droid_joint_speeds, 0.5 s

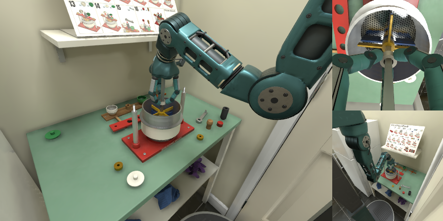R joints -21 -1 117 -23 -83 -147, 412 83 968, 0 0 -100, -96 28 0, 20, tips 0 -17 152, 16 9 152, -17 10 152. Torso joints 821. Base. Camera 1 360 1237, 68 -50 -53, -55 -83 6

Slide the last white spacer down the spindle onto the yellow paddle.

[0.00, 0.00, 0.00, 0.00, 0.00, 0.00, 0.85, 0.000, -0.031, 0.015, 0.038, 0.021, 0.021, -0.040, 0.024, 0.022, 0.000, 0.000, 0.000, 0.000]
